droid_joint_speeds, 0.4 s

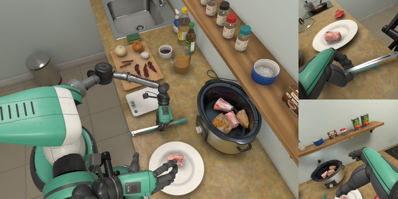R joints 54 86 19 131 -85 88 -82, 326 -256 525, 54 63 -56, 81 -57 13, 96, tips 15 -12 123, 21 106 124, 4 106 125, -13 107 122, -28 104 102. L joints 68 43 -75 83 113 -76 -54, 435 115 23, -31 -1 -95, 1 100 -1, 10, tips 15 -33 124, 24 -57 125, 6 -58 125, -10 -43 56, -22 -42 51. Torso joints 322. Camera 284 -531 1216, 11 57 -81, 95 -30 -8

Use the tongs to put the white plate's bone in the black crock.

[0.00, 0.00, 0.00, 0.00, 0.00, 0.00, 0.00, 0.00, 0.000, 0.000, 0.000, 0.000, 0.000, 0.000, 0.000, 0.000, 0.000, 0.000, 0.000, 0.000, 0.000, 0.000, 0.000, 0.00, 0.00, 0.00, 0.00, 0.00, 0.00, 0.00, 0.86, -0.005, 0.043, 0.011, 0.005, -0.031, 0.010, 0.001, -0.021, 0.006, 0.000, 0.000, 0.000, 0.000, 0.000, 0.000, 0.000]
